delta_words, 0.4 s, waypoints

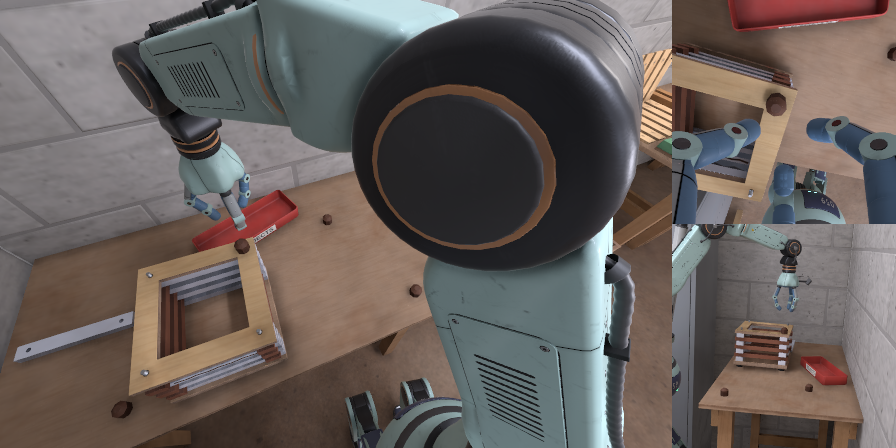R -196 396 328, 0 100 0, 99 0 11, 44, tips 0 -30 146, 26 15 147, -25 14 147. Base. Head -13 53. Camera 681, 0 80 61, 100 0 0

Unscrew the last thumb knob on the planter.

R left 8 down 72 near 7 cw 28t500500500i500500500m499501500 B500500500
